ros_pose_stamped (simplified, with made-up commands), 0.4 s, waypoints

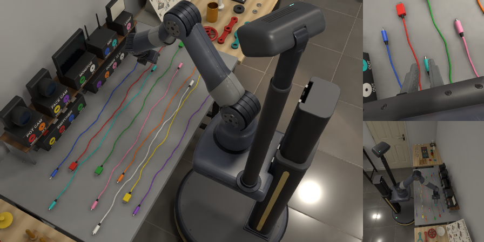R 542 -196 66, 1 -49 -87, -100 -2 0, 21. Base. Camera -123 783 1320, 26 -50 -83, -88 -47 0
pose: {position: {x: 0.5422, y: -0.1961, z: 0.0657}, orientation: {x: 0.690, y: -0.678, z: 0.180, w: 0.179}}
gripper: {position: 0.0205}
base: {forward: 0.0000, left: 0.0000, turn_left: 0.000}

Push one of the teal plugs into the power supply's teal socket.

pose: {position: {x: 0.5389, y: -0.1979, z: 0.0130}, orientation: {x: 0.685, y: -0.683, z: 0.178, w: 0.181}}
base: {forward: 0.0001, left: 0.0001, turn_left: 0.000}
